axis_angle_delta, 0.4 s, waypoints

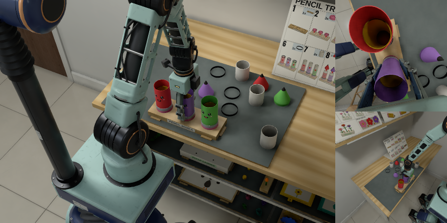R 383 16 63, 0 1 -100, 100 1 0, 58. Base. Camera -486 -511 1189, 55 38 -74, 50 -86 -8

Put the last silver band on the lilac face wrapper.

position: 0.0 0.0 -0.1; gripper: 7.0
